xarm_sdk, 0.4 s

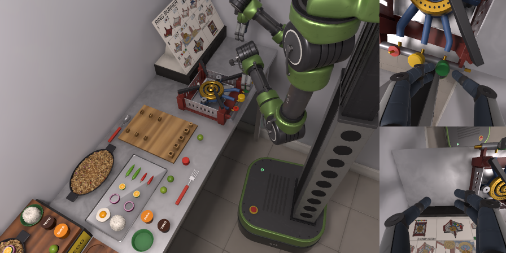R 361 -360 1070, 4 -1 -100, 13 99 -1, 44, tips 0 -32 145, 12 30 146, -12 30 147. L 288 -153 967, 0 6 -100, 1 -100 -6, 34, tips 0 26 146, 12 -24 146, -12 -26 147. Base. Camera 134 847 2011, 26 -54 -80, -95 -31 -9
right.set_servo_cartesian([360.6, -360.1, 1069.6, -179.5, 2.6, 172.6])
right.set_gripper_position(300)
right.move_thumb(0.0, -31.6, 145.0)
right.move_index(11.5, 30.1, 146.4)
right.move_middle(-11.5, 29.8, 146.6)
left.set_servo_cartesian([288.4, -152.8, 967.3, -176.8, 0.1, 0.6])
left.set_gripper_position(229)
left.move_thumb(0.0, 26.3, 145.6)
left.move_index(11.5, -23.8, 146.5)
left.move_middle(-11.5, -25.8, 146.5)
base.move(0.0, 0.0, 0.0)

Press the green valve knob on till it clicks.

right.set_servo_cartesian([360.9, -360.1, 1069.5, -179.5, 2.6, 172.6])
right.move_thumb(0.0, -32.5, 145.4)
right.move_index(11.5, 29.5, 146.5)
right.move_middle(-11.5, 30.6, 146.3)
left.set_servo_cartesian([289.5, -153.7, 969.0, -177.0, -0.2, 0.4])
left.set_gripper_position(129)
left.move_thumb(0.0, 16.5, 145.5)
left.move_index(11.5, -15.3, 146.5)
left.move_middle(-11.5, -15.8, 146.5)
base.move(-0.1, 0.0, 0.0)
